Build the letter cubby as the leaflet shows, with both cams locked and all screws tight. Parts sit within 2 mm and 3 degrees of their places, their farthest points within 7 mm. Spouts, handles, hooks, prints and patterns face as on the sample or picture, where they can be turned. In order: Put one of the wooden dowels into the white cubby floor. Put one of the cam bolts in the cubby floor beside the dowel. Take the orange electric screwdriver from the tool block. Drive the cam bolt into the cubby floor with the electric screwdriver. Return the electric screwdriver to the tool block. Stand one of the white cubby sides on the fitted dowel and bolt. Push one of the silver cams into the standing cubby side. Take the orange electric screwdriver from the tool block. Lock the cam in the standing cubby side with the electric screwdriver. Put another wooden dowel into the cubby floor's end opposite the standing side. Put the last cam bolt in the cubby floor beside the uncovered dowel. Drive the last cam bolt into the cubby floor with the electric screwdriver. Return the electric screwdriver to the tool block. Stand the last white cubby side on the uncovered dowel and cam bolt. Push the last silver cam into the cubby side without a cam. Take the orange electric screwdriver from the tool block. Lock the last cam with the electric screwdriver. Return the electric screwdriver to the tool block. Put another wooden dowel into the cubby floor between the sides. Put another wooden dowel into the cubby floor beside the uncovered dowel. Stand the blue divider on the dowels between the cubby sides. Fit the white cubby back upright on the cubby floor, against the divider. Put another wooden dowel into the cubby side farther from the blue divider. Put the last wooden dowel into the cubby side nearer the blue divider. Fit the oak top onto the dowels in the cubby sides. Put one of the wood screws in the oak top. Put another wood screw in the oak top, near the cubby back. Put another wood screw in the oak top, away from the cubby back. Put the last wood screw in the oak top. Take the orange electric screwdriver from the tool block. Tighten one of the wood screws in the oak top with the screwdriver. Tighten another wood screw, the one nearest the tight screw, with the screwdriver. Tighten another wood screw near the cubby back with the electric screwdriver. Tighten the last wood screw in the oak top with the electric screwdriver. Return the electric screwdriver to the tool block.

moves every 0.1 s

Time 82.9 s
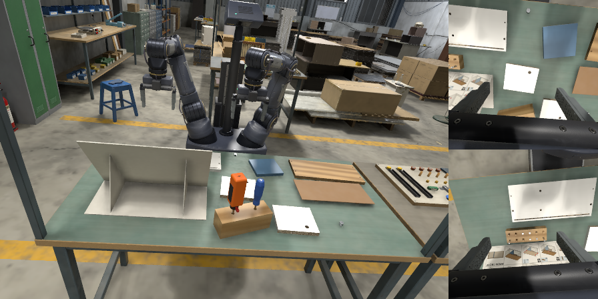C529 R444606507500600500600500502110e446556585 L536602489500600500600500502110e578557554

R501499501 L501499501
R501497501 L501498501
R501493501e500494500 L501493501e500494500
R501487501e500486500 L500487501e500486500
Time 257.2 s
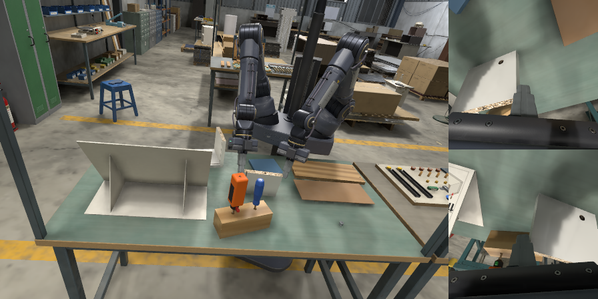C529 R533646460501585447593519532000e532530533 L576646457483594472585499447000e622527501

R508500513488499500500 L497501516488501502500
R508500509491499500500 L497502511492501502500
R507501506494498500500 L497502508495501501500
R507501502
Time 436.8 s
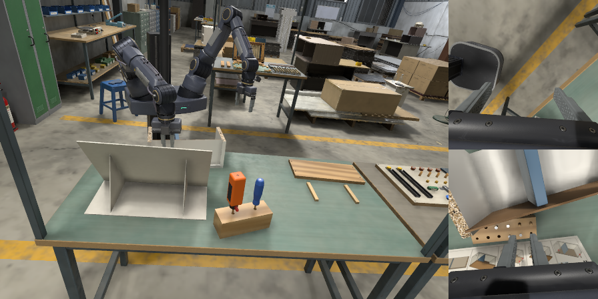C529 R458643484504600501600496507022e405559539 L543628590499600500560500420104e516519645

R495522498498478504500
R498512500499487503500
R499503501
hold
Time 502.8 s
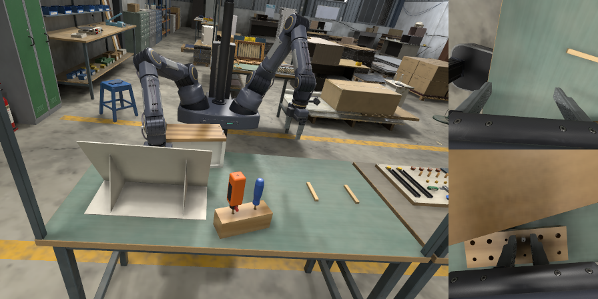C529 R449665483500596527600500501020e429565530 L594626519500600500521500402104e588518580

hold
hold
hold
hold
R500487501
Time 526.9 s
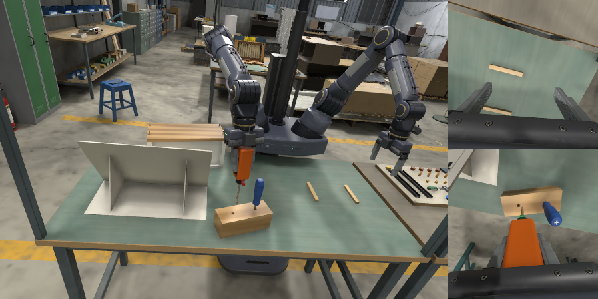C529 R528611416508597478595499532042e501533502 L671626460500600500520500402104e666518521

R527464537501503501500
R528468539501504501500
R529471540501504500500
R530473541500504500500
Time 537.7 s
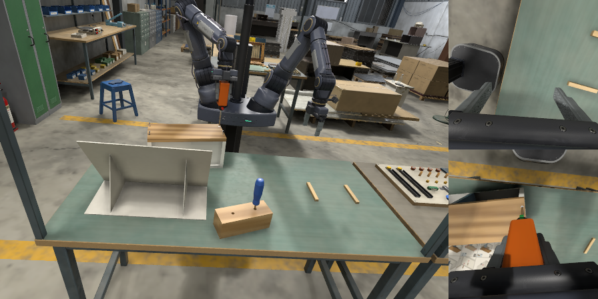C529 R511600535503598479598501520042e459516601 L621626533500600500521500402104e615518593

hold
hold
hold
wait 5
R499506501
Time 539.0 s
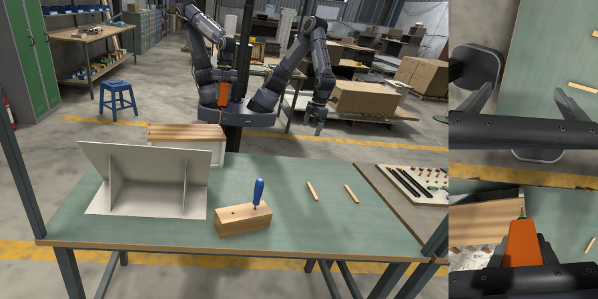C529 R511600535504598480598500519042e459516602 L621626533500600500521500402104e615518593

hold
hold
R500489502
R501479500
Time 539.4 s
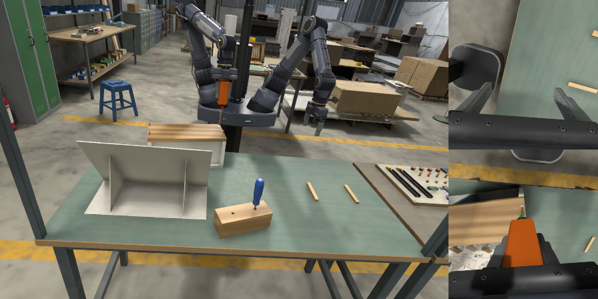C529 R511597535504598480598500519042e459516602 L621626532500600500521500402104e615518593

R502475491
R504477479
R506485467
R507493460
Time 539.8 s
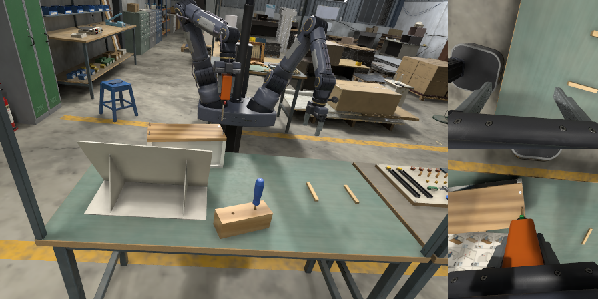C529 R513589524504598481598500519042e460517596 L621626533500600500521500402104e615518593

R507497463
R505498474
R502498487
R500499497
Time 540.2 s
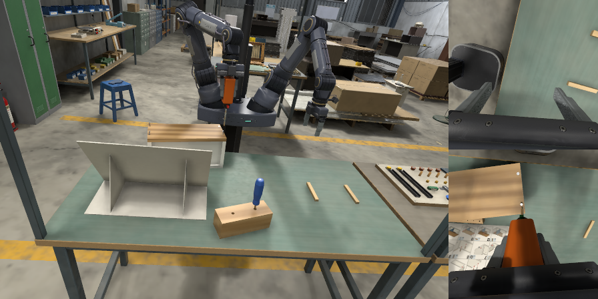C529 R515589514504598480598500519042e462519585 L621626532500600500521500402104e615518593

R500499501
hold
R500500501
R499505501
R499509500
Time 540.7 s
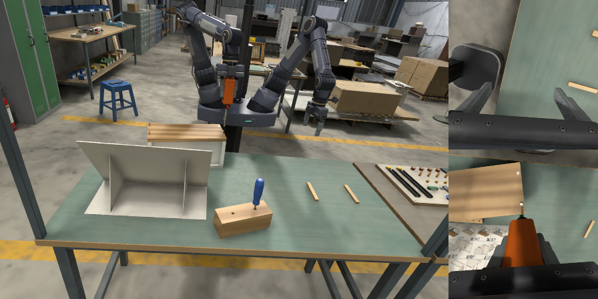C529 R515590514504598480598500519042e462520585 L621626533500600500521500402104e615518593

R500509500
R500507501
R499506502
R499505502
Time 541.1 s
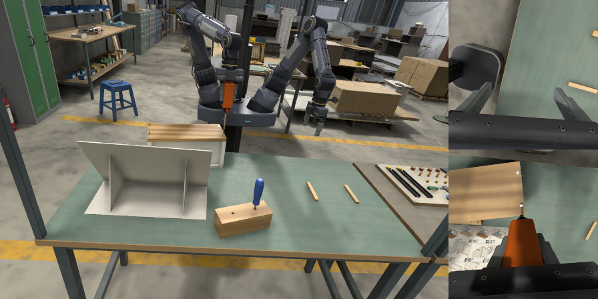C529 R515594514504598480598500519042e462520584 L621627533500600500521500402104e615518593

R499505501
R500504501
R500504501
hold
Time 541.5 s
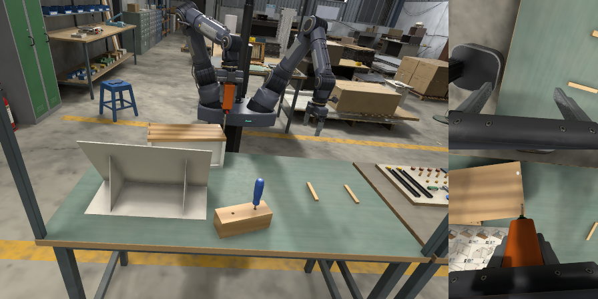C529 R515595514504598480598500519042e463520583 L621626533500600500521500402104e615518593

hold
R499506501
R499509502
R499511502
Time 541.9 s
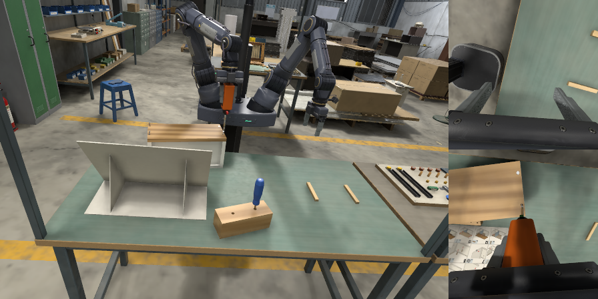C529 R515596514504598479598500519042e463520583 L621626533500600500521500402104e615518593

R499512501
R499513501
hold
R499513501
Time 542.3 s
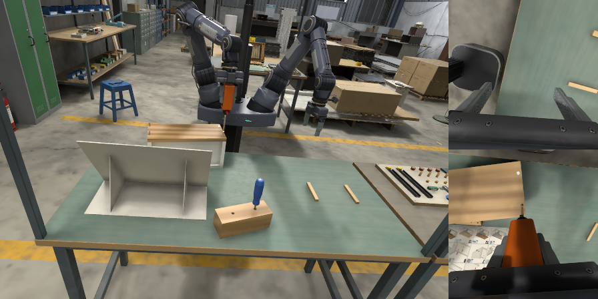C529 R515596514504598479598500519042e463520583 L621627533500600500521500402104e615518593

hold
R499513501
R499513501
hold
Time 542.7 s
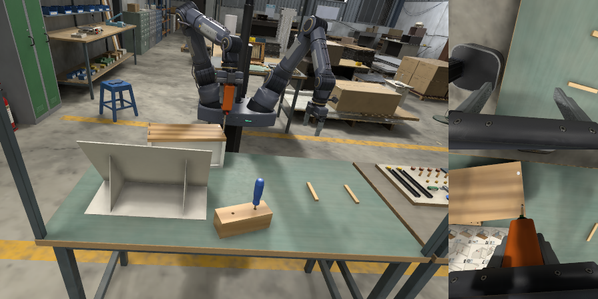C529 R515596514503598480598501519042e463520583 L621627533500600500521500402104e615518593

R500513501
R500513501
hold
R499513500
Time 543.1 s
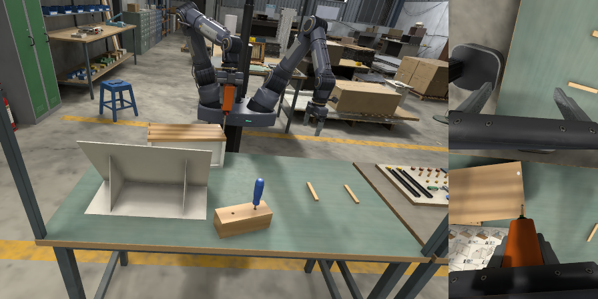C529 R515597514503598480598501519042e463520583 L621627533500600500521500402104e615518593

R499513500
R499513501
R499513501
R500513501
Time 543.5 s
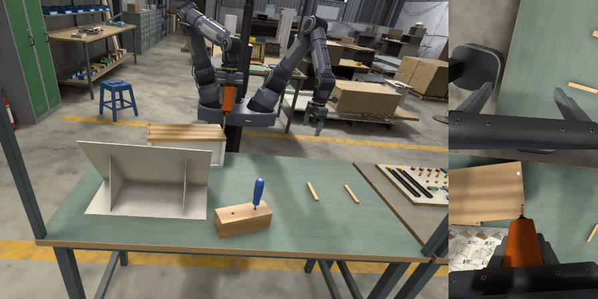C529 R515597514503598480598501520042e463520583 L621627533500600500521500402104e615518593

R500513501
R499513501
R499513501
R499513501
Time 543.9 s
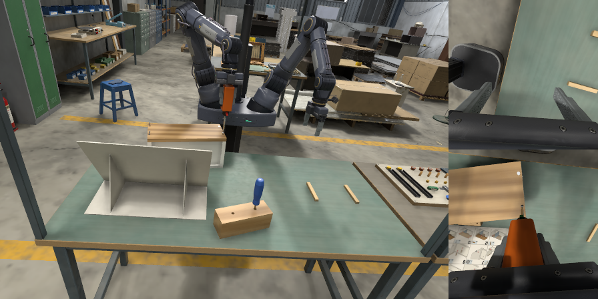C529 R515598514504598479598501520042e463520583 L621626533500600500521500402104e615518593

hold
R500514500
hold
R499514501
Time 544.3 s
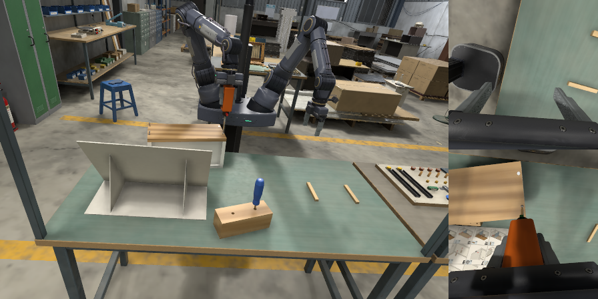C529 R515598514503598480598501520042e463521582 L621626533500600500521500402104e615518593

hold
hold
R499514501
hold
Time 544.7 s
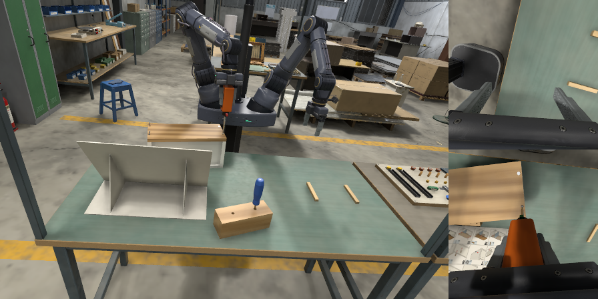C529 R515598514504598479598501520042e463521582 L621626533500600500521500402104e615518593

R500514501
hold
R499514500
R499514500
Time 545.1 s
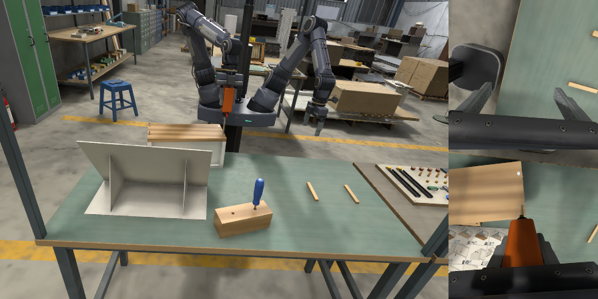C529 R515599514503598479598501520042e463521582 L621626533500600500521500402104e615518593

R499514501
R499514501
R499514501
hold
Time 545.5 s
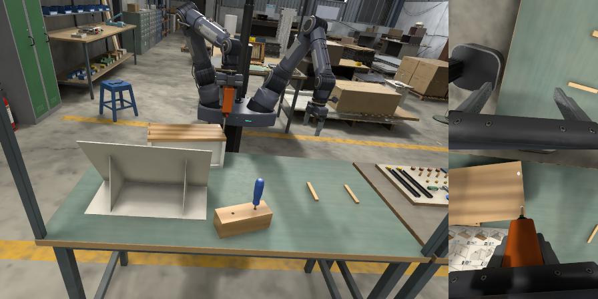C529 R515599514504598479598501520042e463521582 L621626533500600500521500402104e615518593

R499514501
R499514501
R499515501
hold
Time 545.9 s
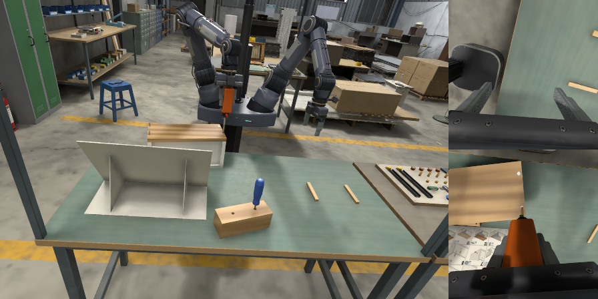C529 R515599514504598479598501520042e463521582 L621626533500600500521500402104e615518593

hold
hold
hold
hold
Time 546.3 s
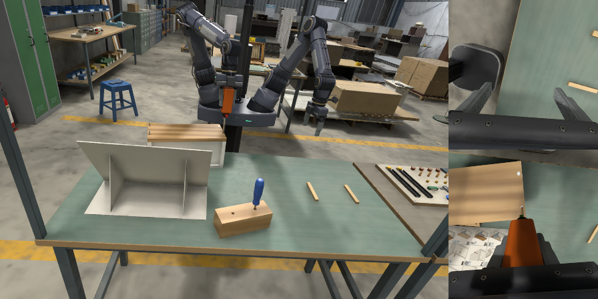C529 R515600514504598479598501520042e463521582 L621626533500600500521500402104e615518593

hold
hold
hold
R499513501
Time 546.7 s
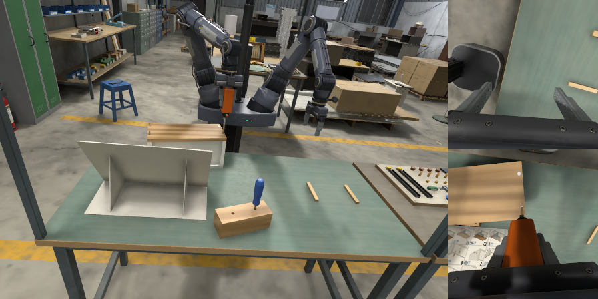C529 R515600514504598479598501521042e463521582 L621626533500600500521500402104e615518593

hold
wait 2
R499512501
R499506501
R499501501e497502498
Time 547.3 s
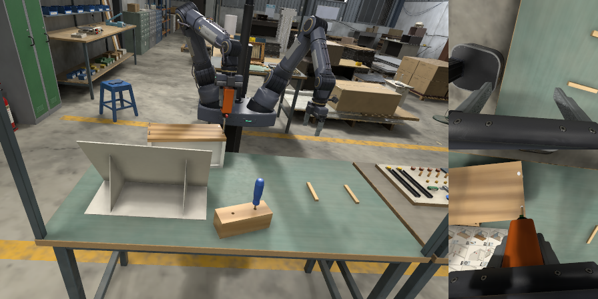C529 R515600514504598480598500520042e463521582 L621627533500600500521500402104e615518593

R499500501
hold
R500500502
hold
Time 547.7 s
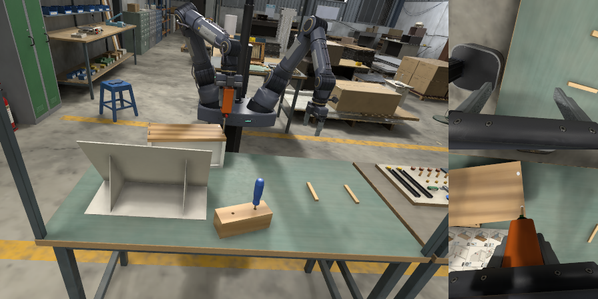C529 R515600514504598480598500519042e462521582 L621626533500600500521500402104e615518593

hold
hold
R500488501
R497475501
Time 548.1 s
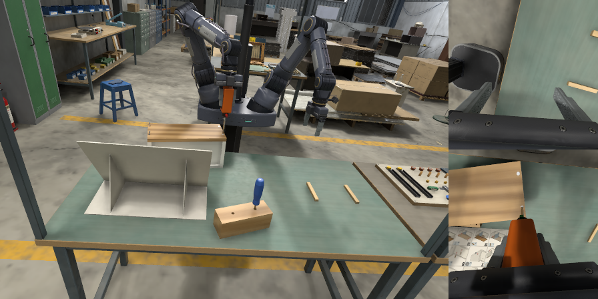C529 R515598514504598480598500519042e462521582 L621626532500600500521500402104e615518593

R482470498
R465474495
R450483492
R444490490
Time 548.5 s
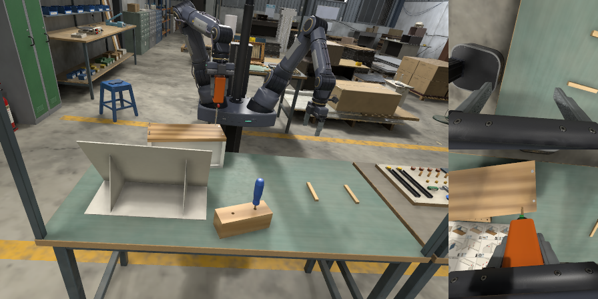C529 R502588511504598480598500519042e458519589 L621626533500600500521500402104e615518593

R442496490
R442499490
R443500490
R443500490
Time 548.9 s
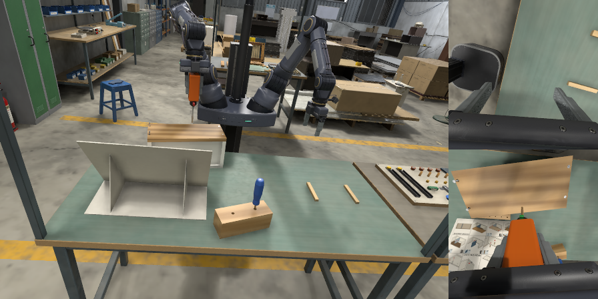C529 R477587506505598480598499519042e454520593 L621626533500600500521500402104e615518593

R443501491
R443502491
R443502490e485511491
R444501490
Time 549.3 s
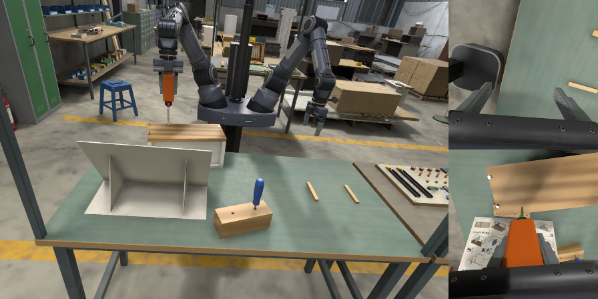C529 R452588500504598480598499519042e449523590 L621626533500600500521500402104e615518593

R451501492
R464500494
R481499498
R494498501
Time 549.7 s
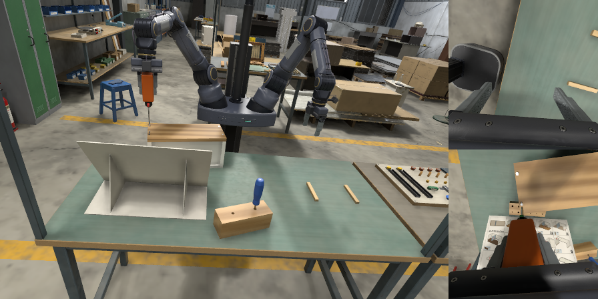C529 R436589497504598480598499519042e444527587 L621626532500600500521500402104e615518593

hold
hold
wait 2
R501499501
R502499501
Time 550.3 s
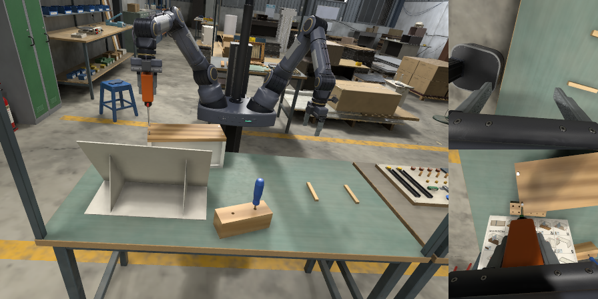C529 R436589497504598480598500519042e444527587 L621626533500600500521500402104e615518593

hold
R501498501
hold
hold
R500504501
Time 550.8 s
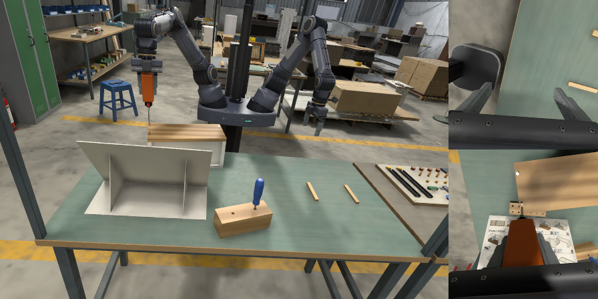C529 R436589497504598480598500519042e444527586 L621626533500600500521500402104e615518593

R500509501
R500509501500499500500
R500506501
R501505502
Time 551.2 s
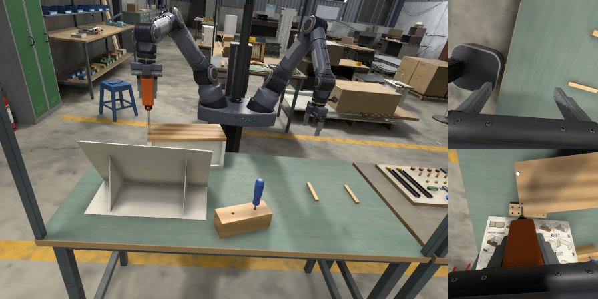C529 R436593497504598480598500520042e444528586 L621626533500600500521500402104e615518593

R501505502
R500504501
R500504501
hold
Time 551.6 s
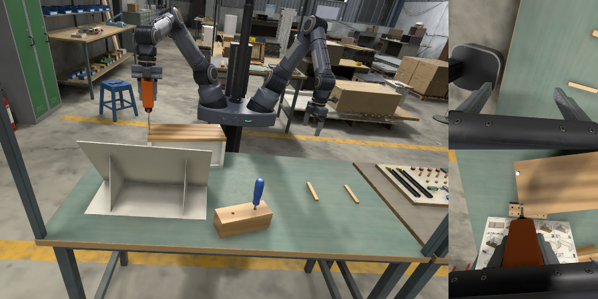C529 R436595497504598480598500520042e444528586 L621626533500600500521500402104e615518593

hold
hold
R500507501
R500509502
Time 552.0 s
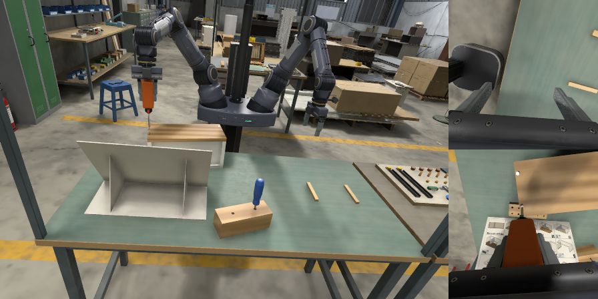C529 R436596497504598480598500520042e444528586 L621627533500600500521500402104e615518593

R500511502
R500512501
hold
R500512501
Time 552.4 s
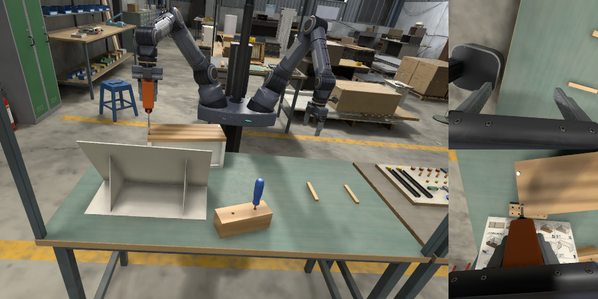C529 R436596497503598480598501520042e444528586 L621627533500600500521500402104e615518593

R500513501
hold
hold
R500513501
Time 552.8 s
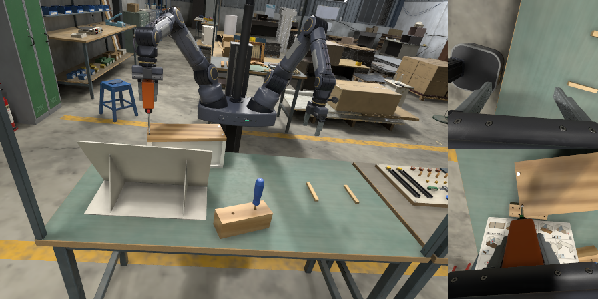C529 R436596497503598480598501520042e444528586 L621627533500600500521500402104e615518593

hold
R500513501
hold
hold
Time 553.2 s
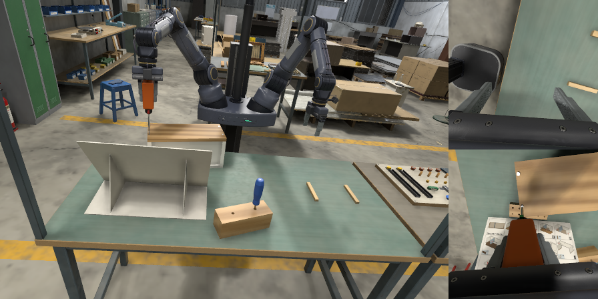C529 R436597497503598480598501520042e444528586 L621627533500600500521500402104e615518593

R500513501
hold
R500513501
hold
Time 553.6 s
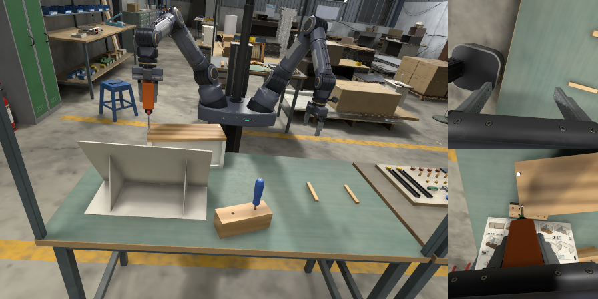C529 R436597497503598480598501520042e444528586 L621627533500600500521500402104e615518593

R500513501
hold
R500513501
hold
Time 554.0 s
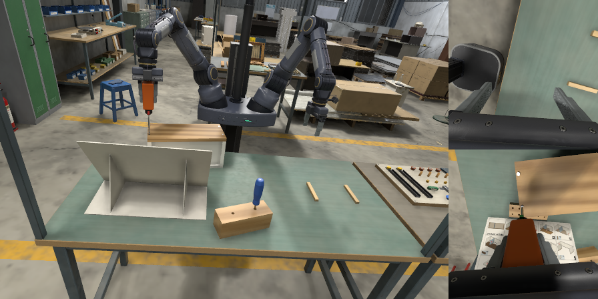C529 R436598497503598480598501520042e444528586 L621627533500600500521500402104e615518593

R500513501
hold
R500513501
hold
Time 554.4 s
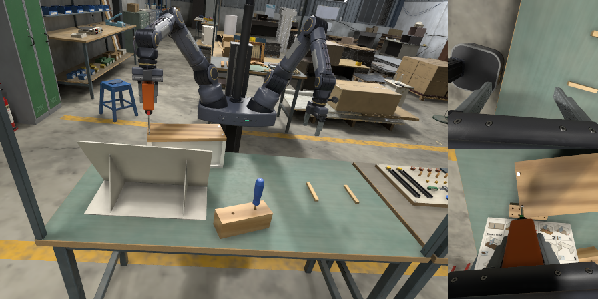C529 R436598497503598480598501521042e443528586 L621627533500600500521500402104e615518593

R500513501
R500513501
R500513501
R500513501
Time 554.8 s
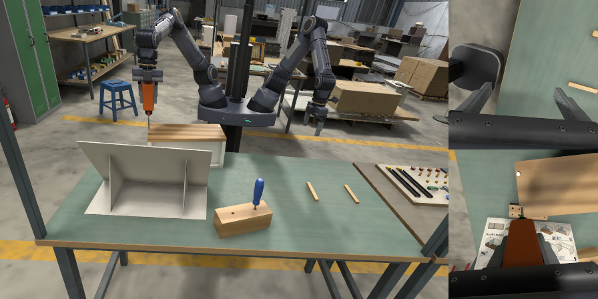C529 R436598497503598480598501521042e443528585 L621627533500600500521500402104e615518593

R500513501
R500513501
R499513501
R499514501
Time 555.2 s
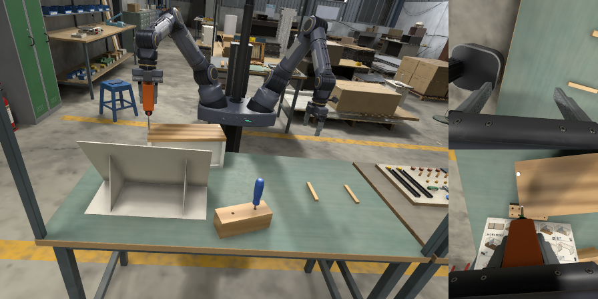C529 R436599497503598480598501521042e443528585 L621627533500600500521500402104e615518593

hold
R500514501
hold
R500514501
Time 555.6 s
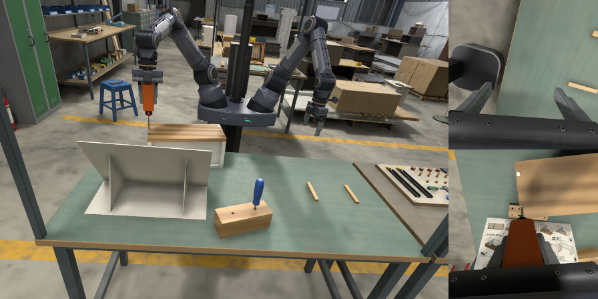C529 R436599497503598480598501521042e443529585 L621627533500600500521500402104e615518593

hold
R500514501
hold
R499514501
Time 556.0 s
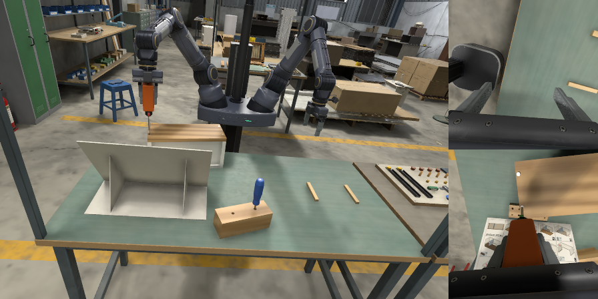C529 R436599497503598479598501521042e443529585 L621627533500600500521500402104e615518593

R499514501
hold
R500514501
hold
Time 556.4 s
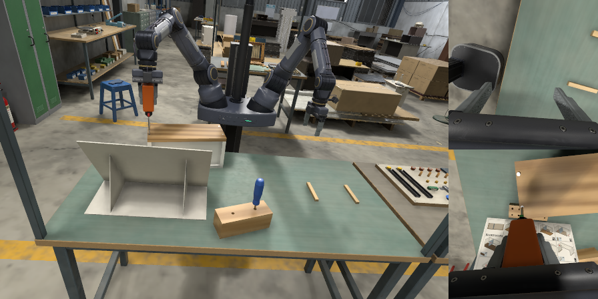C529 R436600497504598480598501521042e443529585 L621626533500600500521500402104e615518593

hold
hold
hold
hold
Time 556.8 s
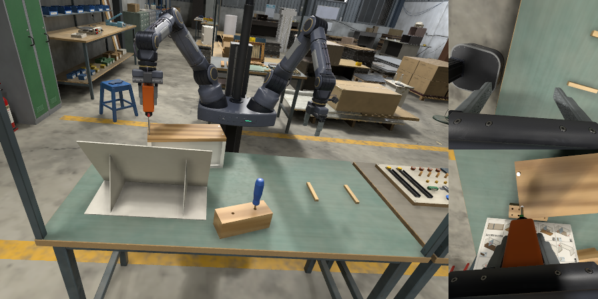C529 R436600497503598480598501521042e443529585 L621627533500600500521500402104e615518593

hold
hold
hold
hold
